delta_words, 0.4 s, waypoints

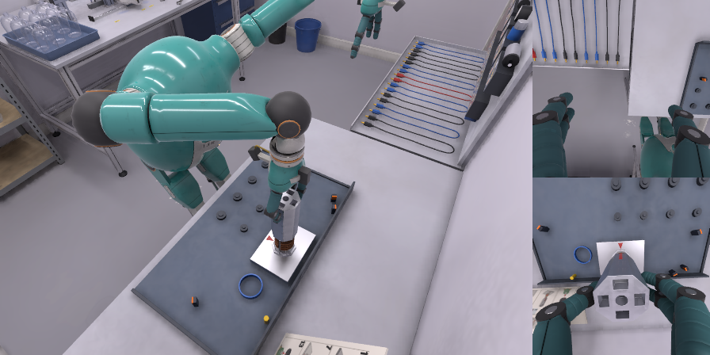R 29 520 371, 1 100 0, 54 0 84, 52, tips 0 -34 145, 12 35 147, -12 35 146. L 287 427 905, 0 100 0, -55 0 -83, 126, tips 0 75 145, 12 -74 147, -12 -74 147. Base. Camera 728, -2 76 65, 100 2 0

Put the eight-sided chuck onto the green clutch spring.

R down 25 away 1 tipaway 0 close 15t500523494i500481496m500481496 L right 0 B500500500
